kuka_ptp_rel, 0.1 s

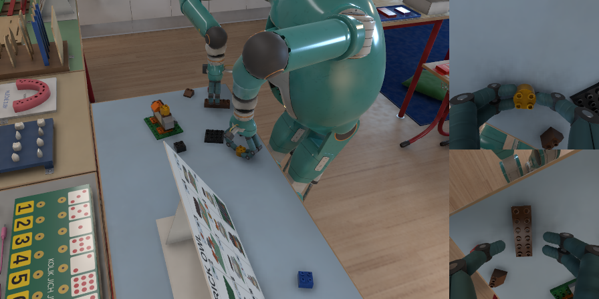R joints 80 56 -84 135 66 -81 30, 296 -130 37, 1 -1 -100, 36 93 0, 56, tips 0 -37 135, 12 36 136, -12 35 136. L joints 111 50 -126 132 -117 47 54, 299 154 6, 0 -1 -100, 55 -84 0, 26, tips 0 24 130, 12 -18 131, -12 -19 131. Torso joints 452. Base. Camera 664 995 804, -26 -71 -65, -95 32 3

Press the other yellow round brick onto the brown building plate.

R: GRIP(55.6)
L: PTP_REL {A1 0.59, A2 0.01, A3 0.54, A4 -0.22, A5 1.46, A6 0.12, A7 0.14}
L: GRIP(10.6)
L: SET_thumb({thumb_x 0.0, thumb_y -6.5, thumb_z -1.8})
L: SET_index({index_x 0.0, index_y 4.7, index_z -1.7})
L: SET_middle({middle_x 0.0, middle_y -0.2, middle_z -1.8})
